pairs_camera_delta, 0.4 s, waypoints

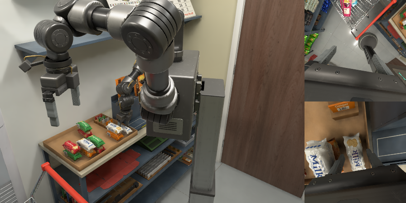R -195 166 1722, -17 82 55, 60 -36 72, 66. L -241 26 722, 0 89 45, 21 -44 87, 110. Base. Camera 1822, 0 -89 -45

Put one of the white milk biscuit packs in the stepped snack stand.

R: position x=+0 y=+0 z=+0 rotation rx=+0.0 ry=+0.0 rz=+0.1 grip=-42 | L: position x=+0 y=+0 z=+0 | base forward=+0 left=+0 turn_left=+0.0
